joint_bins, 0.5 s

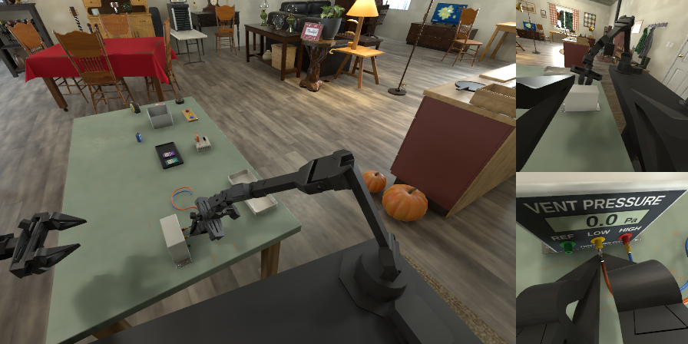R joints 49 33 90 44 28 89, 392 9 38, 12 63 -76, 95 15 28, 4. L joints 1 4 129 86 90 42, 345 263 218, -7 -100 -6, -99 7 -9, 66. Camera -127 -30 697, 72 -27 -64, -35 -94 0

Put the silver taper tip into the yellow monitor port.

130 130 125 123 128 137 0 128 128 128 128 128 128 255
